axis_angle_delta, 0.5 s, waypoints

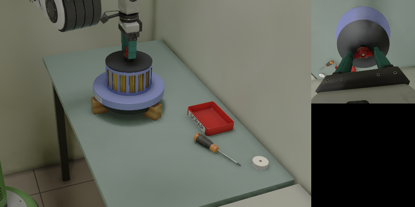R 321 488 239, 0 0 -100, -57 82 0, 64. Base. Camera 760 -981 998, -18 82 -54, 97 24 3

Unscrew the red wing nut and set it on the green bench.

position: 0.0 0.0 0.0; rotation: 0.00 0.00 1.00 2.0; gripper: 3.8
base: 0.0 0.0 0.0
